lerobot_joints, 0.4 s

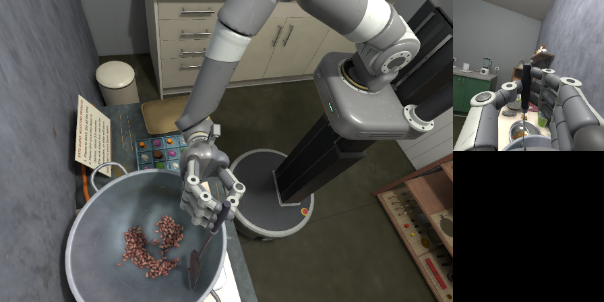R joints -1 60 15 103 -48 -115 134, 534 380 478, -9 95 30, 98 4 17, 9, tips 0 -22 175, 30 11 178, 0 11 178, -30 10 177. Torso joints 956. Base. Camera 615 505 950, -21 -47 -86, -98 11 18
{"j1.pos": -0.8, "j2.pos": 60.5, "j3.pos": 14.7, "j4.pos": 102.8, "j5.pos": -48.1, "j6.pos": -114.7, "j7.pos": 134.4, "grip.pos": 6, "thumb_x.pos": 0.0, "thumb_y.pos": -22.0, "thumb_z.pos": 175.3, "index_x.pos": 30.3, "index_y.pos": 10.9, "index_z.pos": 177.8, "middle_x.pos": 0.0, "middle_y.pos": 10.7, "middle_z.pos": 177.6, "ring_x.pos": -30.3, "ring_y.pos": 10.3, "ring_z.pos": 177.2, "t1.pos": 956.0, "forward.pos": 0.0, "left.pos": 0.0, "turn_left.pos": 0.0}

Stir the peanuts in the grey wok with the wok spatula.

{"j1.pos": -2.0, "j2.pos": 63.9, "j3.pos": 12.5, "j4.pos": 98.1, "j5.pos": -49.0, "j6.pos": -114.0, "j7.pos": 130.6, "grip.pos": 0, "thumb_x.pos": 0.0, "thumb_y.pos": 5.8, "thumb_z.pos": 162.7, "index_x.pos": 30.3, "index_y.pos": -4.3, "index_z.pos": 170.9, "middle_x.pos": 0.0, "middle_y.pos": -6.9, "middle_z.pos": 169.0, "ring_x.pos": -30.3, "ring_y.pos": -3.5, "ring_z.pos": 171.3, "t1.pos": 956.2, "forward.pos": 0.0, "left.pos": 0.0, "turn_left.pos": 0.0}
